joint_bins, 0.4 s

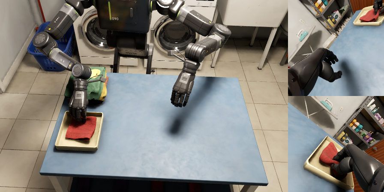R joints 62 31 -74 92 17 -61 65, 612 -98 41, 29 3 -96, 95 9 30, 3, tips 15 33 125, 22 53 126, 3 50 127, -13 48 122, -27 48 109. L joints 61 62 -47 100 72 -69 10, 528 327 154, 0 0 -100, -94 35 0, 35, tips 15 -22 124, 21 -72 125, 4 -72 125, -13 -73 121, -27 -75 109. Torso joints 286. Base. Camera 1354 269 1034, -68 -8 -73, -13 99 2

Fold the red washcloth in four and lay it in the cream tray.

133 127 131 127 135 125 123 0 128 128 128 128 128 128 128 128 128 128 128 128 128 128 128 128 128 128 128 128 128 128 93 128 128 128 128 128 128 128 128 128 128 128 128 128 128 128 128 128 128 128
